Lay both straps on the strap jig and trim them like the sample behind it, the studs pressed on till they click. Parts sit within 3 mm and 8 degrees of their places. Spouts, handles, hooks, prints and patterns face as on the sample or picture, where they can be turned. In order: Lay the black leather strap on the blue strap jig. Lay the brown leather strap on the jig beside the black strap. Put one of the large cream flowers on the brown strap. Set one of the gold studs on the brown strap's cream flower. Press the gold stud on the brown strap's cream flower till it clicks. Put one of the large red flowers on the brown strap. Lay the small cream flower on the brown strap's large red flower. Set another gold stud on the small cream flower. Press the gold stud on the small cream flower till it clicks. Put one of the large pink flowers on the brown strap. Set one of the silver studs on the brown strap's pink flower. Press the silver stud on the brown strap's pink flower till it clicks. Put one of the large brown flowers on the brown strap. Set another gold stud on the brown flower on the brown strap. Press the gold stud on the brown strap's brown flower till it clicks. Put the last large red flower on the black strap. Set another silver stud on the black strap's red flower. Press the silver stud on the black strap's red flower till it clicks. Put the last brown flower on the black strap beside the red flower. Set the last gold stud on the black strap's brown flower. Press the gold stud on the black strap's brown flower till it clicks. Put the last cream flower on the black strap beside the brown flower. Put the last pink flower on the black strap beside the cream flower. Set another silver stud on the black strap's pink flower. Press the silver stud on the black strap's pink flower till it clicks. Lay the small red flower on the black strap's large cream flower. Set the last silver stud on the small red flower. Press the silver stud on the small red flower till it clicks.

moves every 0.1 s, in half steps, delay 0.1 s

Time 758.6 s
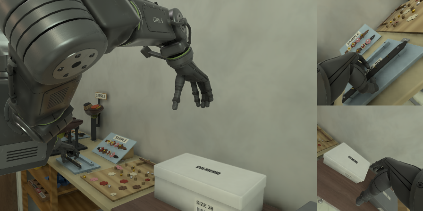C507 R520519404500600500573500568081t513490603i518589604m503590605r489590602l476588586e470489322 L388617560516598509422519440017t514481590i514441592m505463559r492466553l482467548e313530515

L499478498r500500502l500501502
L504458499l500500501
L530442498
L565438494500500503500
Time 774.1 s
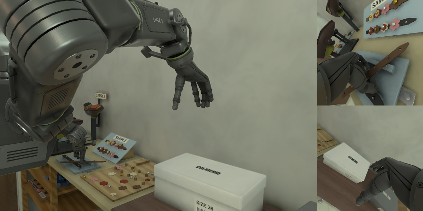C507 R520519404500600500573500568081t513490603i518589604m503590605r489590602l476588586e470489322 L404617554500600500521500402017t514481590i514440591m505463562r491467556l482467550e344534532

Lt501495500i501505500
hold
hold
Li500505500
Lt500499500i500505500
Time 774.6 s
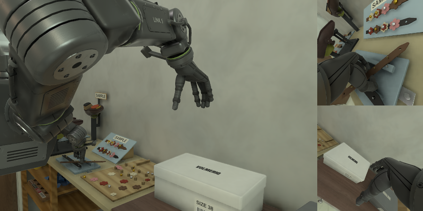C507 R520519404500600500573500568081t513490603i518589604m503590605r489590602l476588586e470489322 L404617554500600500521500402010t515477590i515445591m505463562r491467556l482467550e344534532

Lt500498500i500505500
Lt500497500i501505500
Lt500500499i500501499
Lt500498499i501503498m500500498r500500498l500500498
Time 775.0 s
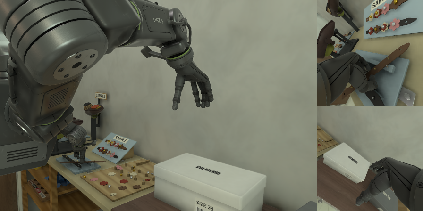C507 R520519404500600500573500568081t513490603i518589604m503590605r489590602l476588586e470489322 L404617554500600500521500402007t515476591i515449592m505463562r491467556l482467550e344534532

Lm500500497
L497496500t500496499i500504499r500500497
L497486500i500504499m500500497l501500498
L498470501500502500500m500500497r500500498
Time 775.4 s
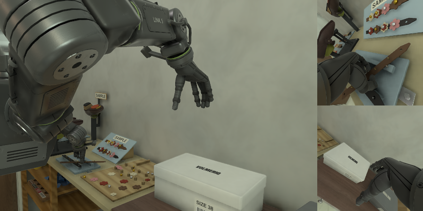C507 R520519404500600500573500568081t513490603i518589604m503590605r489590602l476588586e470489322 L404617554500600500521500402007t515476590i515449591m505463560r491467554l482467549e344534532

L498448504500508500500r500500498l501500498
L497440510500516500500m500500498
L495446516500528500500
L492462523500538497500
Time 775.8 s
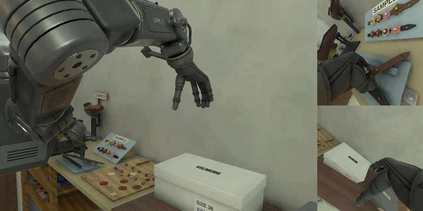C507 R520519404500600500573500568081t513490603i518589604m503590605r489590602l476588586e470489322 L404611555500600500517500402007t515475591i515449592m505463557r492467551l483467546e340532531

L492476526500544497500r500499499l500499499
L491486529500548497500
L491492529500548497500
L491498529500548497500
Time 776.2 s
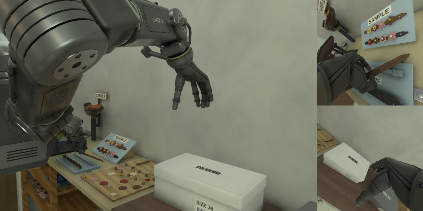C507 R520519404500600500573500568081t513490603i518589604m503590605r489590602l476588586e470489322 L403606559501600500495500400007t515475591i515449592m505463556r492466550l482466546e333529528

L491502529500546497500
L492504526500546497500
L492506526500546497500
L492508523500548497500
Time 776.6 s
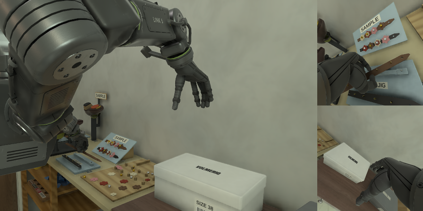C507 R520519404500600500573500568081t513490603i518589604m503590605r489590602l476588586e470489322 L402606564502600499469500405007t515475591i515449592m505463556r492466550l482466545e327529525

L492510523500548497500
L494512522500548497500
L493514520500546497500
L494514519500542497500
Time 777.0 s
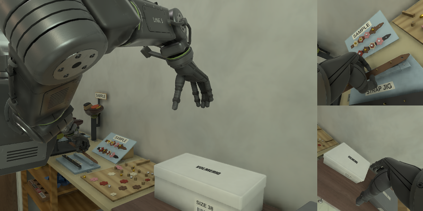C507 R520519404500600500573500568081t513490603i518589604m503590605r489590602l476588586e470489322 L401608567502600498445500417007t515475591i515449592m505463556r492466550l482466545e325529524

L495514516502536499500
L497510512502528499500
hold
L498500501502508499500
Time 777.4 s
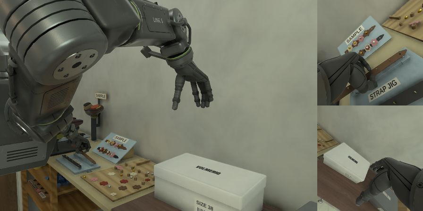C507 R520519404500600500573500568081t513490603i518589604m503590605r489590602l476588586e470489322 L400610570503600498428501430007t515475591i515449592m505463556r492466550l482466545e325529524

hold
L499498498
hold
L499500498499500498500
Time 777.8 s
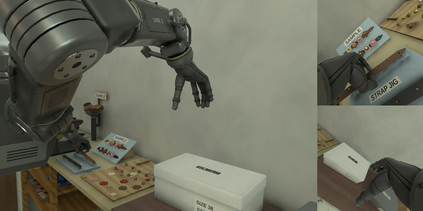C507 R520519404500600500573500568081t513490603i518589604m503590605r489590602l476588586e470489322 L400611571503600498426501433007t515475591i515449592m505463556r492466550l482466545e325529524

L499504498492504496500
L497508500485510489500
L497512500478514484500
L498514504475518479500
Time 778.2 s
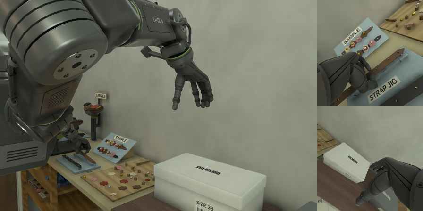C507 R520519404500600500573500568081t513490603i518589604m503590605r489590602l476588586e470489322 L400612570506600493424500435007t515476591i515449592m505463556r492466550l482466545e326529524

L498516504479516481500
L500516503484512485500
L501514502492506489500
L502514499
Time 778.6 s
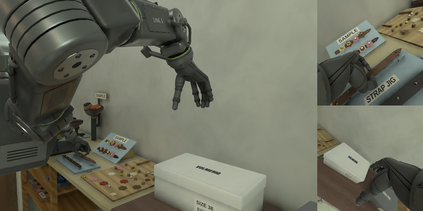C507 R520519404500600500573500568081t513490603i518589604m503590605r489590602l476588586e470489322 L400615571514597481419500441007t515476591i515449592m505463556r492466550l482466545e328531526

L500512497
L500510497
L498508497
hold
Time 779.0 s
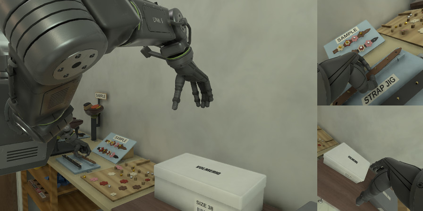C507 R520519404500600500573500568081t513490603i518589604m503590605r489590602l476588586e470489322 L400616571516597480419501442007t515476591i515449592m505463556r492466550l482466545e329532526

hold
hold
L499500498
L499494498
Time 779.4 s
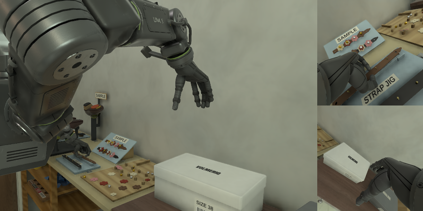C507 R520519404500600500573500568081t513490603i518589604m503590605r489590602l476588586e470489322 L400617571516597480419501442007t515476591i515449592m505463556r492466550l482466545e329532526

L499482498
L499474498
L500468497
L500466497
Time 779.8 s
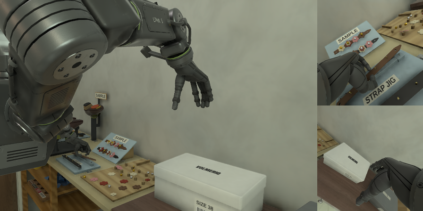C507 R520519404500600500573500568081t513490603i518589604m503590605r489590602l476588586e470489322 L400614571516597480419501442007t515476591i515449592m505463556r492466550l482466545e329532526

L499474498
L499484498
hold
hold
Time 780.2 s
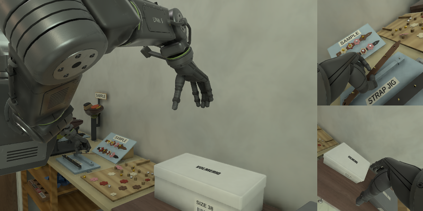C507 R520519404500600500573500568081t513490603i518589604m503590605r489590602l476588586e470489322 L400611571516597480419501442007t515475591i515449592m505463556r492466550l482466545e327530525

hold
L499502498507504500500
L500506497516508498500
L500510497526512496500
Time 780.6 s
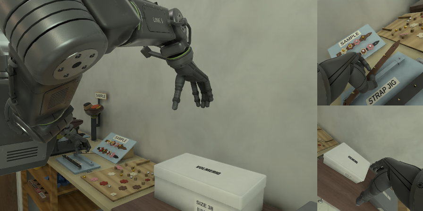C507 R520519404500600500573500568081t513490603i518589604m503590605r489590602l476588586e470489322 L400611571516597481418502443007t515475591i515449592m505463556r492466550l482466545e327530525

L500512497534514495500
L500514497538514494500
L502514496536514496500
L502516496528510497500
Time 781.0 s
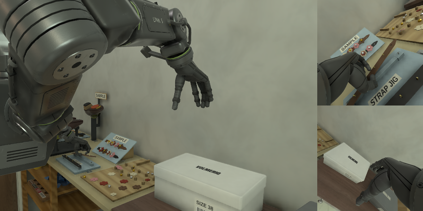C507 R520519404500600500573500568081t513490603i518589604m503590605r489590602l476588586e470489322 L400613571518598498414514450007t516475591i515449593m505463556r492466550l482466545e325531524

L500518497518506497500
L499516498
L499514498
L499510498
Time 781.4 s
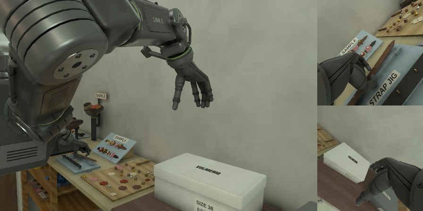C507 R520519404500600500573500568081t513490603i518589604m503590605r489590602l476588586e470489322 L401616571519598507413520455007t516475591i515448593m505463556r492466550l482466545e325533524

L499508498t497497499i501505497r500499499
L499506498
hold
hold
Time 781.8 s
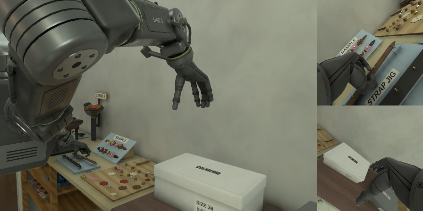C507 R520519404500600500573500568081t513490603i518589604m503590605r489590602l476588586e470489322 L401617571519598507413520455007t516475590i515448593m505463556r492465550l482466545e325534523

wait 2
L500498500
L500492500
L500484500
L500476500
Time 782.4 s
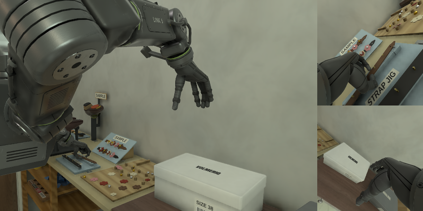C507 R520519404500600500573500568081t513490603i518589604m503590605r489590602l476588586e470489322 L401617571519598507413520455007t516475590i515448593m505463556r492465550l482466545e325534523

L500470497t501498499
L499466496t501498499i500502500
L499472496t501497501i500503502m500500506r500501506l500501505
Lt500497502
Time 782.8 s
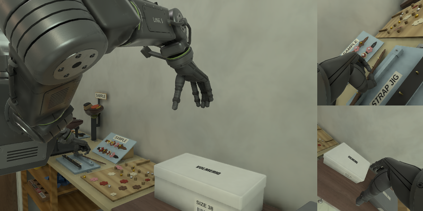C507 R520519404500600500573500568081t513490603i518589604m503590605r489590602l476588586e470489322 L401614572519598507413520455002t514472589i516453590m505463556r492465550l482466545e324531523

Lt500496501i500503501
Lt500496500i500503499
Lt500495500
Lt500496500
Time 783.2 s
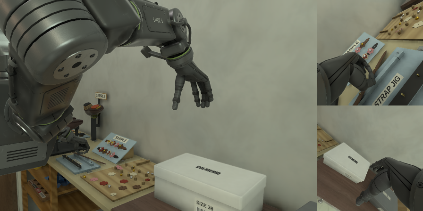C507 R520519404500600500573500568081t513490603i518589604m503590605r489590602l476588586e470489322 L401611571519598507413520455000t514468591i516456592m505464562r492466555l482467550e323531523

Lt500502500i499495500
L502500499496494505500t500509501i499490500
L504500502493486510500t500514501i498486500
L509498506490476517500
